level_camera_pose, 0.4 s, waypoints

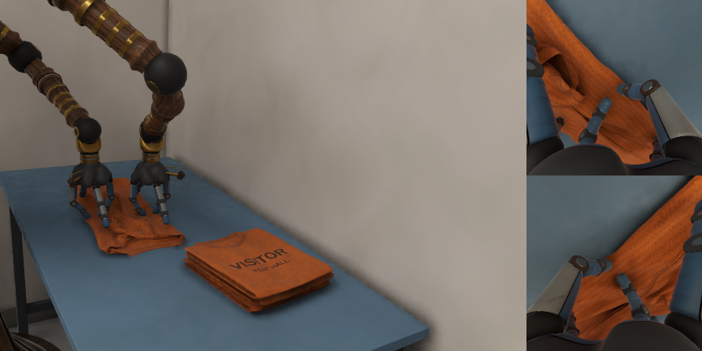R -343 668 1660, -1 100 -1, -84 -2 -54, 21, tips 0 -20 179, 146 0 158, 0 21 179, -146 0 158. L -515 666 1597, 4 100 2, -84 4 -53, 22, tips 0 21 178, 146 0 157, 0 -21 179, -146 0 158. Base. Camera 1489, 2 30 96, 100 -7 0
R414667665499600499416498446021t500500500i500500500m500500500r500500500 L371666649504600502416504447022t500500500i500500500m500500500r500500500 B500500500

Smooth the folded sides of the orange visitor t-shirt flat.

R416668667499600499416499446025t500498501m500501501 L370667649503600502416503447022
